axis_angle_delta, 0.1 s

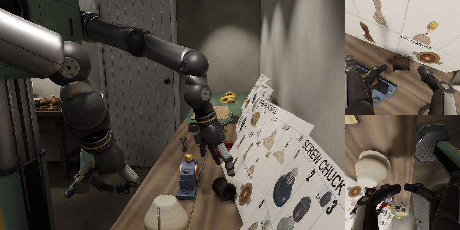R 424 -324 141, -1 43 -90, -100 0 1, 4, tips 0 -12 129, 23 102 129, 0 10 131, -23 102 130. L 658 -63 105, 29 15 -94, 46 -89 0, 68, tips 0 44 145, 23 -101 130, 0 -41 147, -23 -103 129. Base. Camera 676 -868 435, -20 96 -21, 98 19 -4

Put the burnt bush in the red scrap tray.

right gripper: 0.4; thumb: 0.0 0.0 0.0; index: 0.0 0.0 0.0; middle: 0.0 0.0 0.0; ring: 0.0 0.2 -0.2
left position: 0.0 0.1 0.0; rotation: 0.14 0.24 0.96 0.1; thumb: 0.0 0.0 0.0; index: 0.0 -0.2 -0.1; middle: 0.0 0.0 0.0; ring: 0.0 0.0 0.0
base: 0.0 0.0 0.0
